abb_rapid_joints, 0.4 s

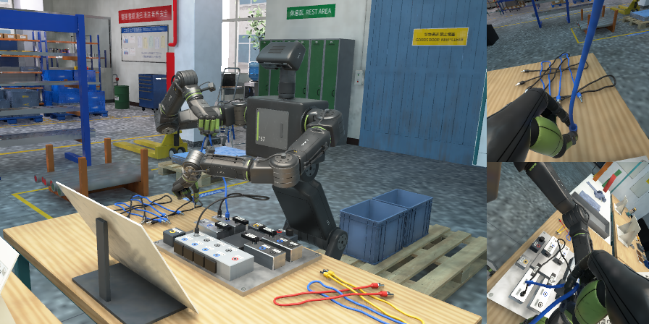R joints 81 31 -49 110 103 -91 -10, 376 -44 340, -1 0 -100, 0 100 0, 0, tips 16 40 106, 19 49 108, 6 45 63, -10 43 56, -22 42 51. L joints 70 13 -81 79 105 -63 -14, 394 -105 112, -46 -5 -88, -17 98 3, 1, tips 15 -36 124, 16 -58 125, 7 -45 63, -10 -42 56, -22 -42 51. Torso joints 453. Base. Camera 1358 1113 612, -69 -69 -23, -71 70 3
T_ROB_R: MoveAbsJ [80.9,31.3,-48.9,109.8,102.8,-90.6,-9.9], vmax, fine, tool0;
T_ROB_R: g_MoveTo 0.0;
T_ROB_R: Set_thumb [16.5,40.0,105.7];
T_ROB_R: Set_index [19.4,49.1,108.0];
T_ROB_R: Set_middle [6.5,44.9,62.7];
T_ROB_R: Set_ring [-10.1,42.9,56.0];
T_ROB_R: Set_little [-21.6,41.8,51.2];
T_ROB_L: MoveAbsJ [70.0,12.6,-81.0,79.4,104.8,-62.7,-13.6], vmax, fine, tool0;
T_ROB_L: g_MoveTo 0.7;
T_ROB_L: Set_thumb [14.9,-35.5,123.6];
T_ROB_L: Set_index [15.8,-57.7,125.4];
T_ROB_L: Set_middle [6.5,-44.7,63.2];
T_ROB_L: Set_ring [-10.0,-42.3,56.2];
T_ROB_L: Set_little [-21.8,-41.7,50.6];
Set_torso [452.8];
Set_base [0.0,0.0,0.0];

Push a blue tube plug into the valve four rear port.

T_ROB_R: MoveAbsJ [83.5,24.3,-51.6,106.3,99.6,-89.2,-6.8], vmax, fine, tool0;
T_ROB_R: Set_thumb [18.2,45.1,102.9];
T_ROB_R: Set_index [21.5,42.1,102.7];
T_ROB_R: Set_middle [6.5,44.1,63.4];
T_ROB_R: Set_ring [-10.6,42.5,56.1];
T_ROB_R: Set_little [-21.1,41.8,51.1];
T_ROB_L: MoveAbsJ [72.5,15.7,-76.1,70.9,107.1,-66.0,-15.1], vmax, fine, tool0;
T_ROB_L: g_MoveTo 0.0;
T_ROB_L: Set_thumb [17.9,-58.6,113.9];
T_ROB_L: Set_index [21.0,-32.9,113.7];
T_ROB_L: Set_middle [6.5,-44.7,63.0];
T_ROB_L: Set_ring [-10.5,-41.9,56.7];
T_ROB_L: Set_little [-21.4,-41.9,50.3];
Set_base [-0.1,-0.1,0.0];
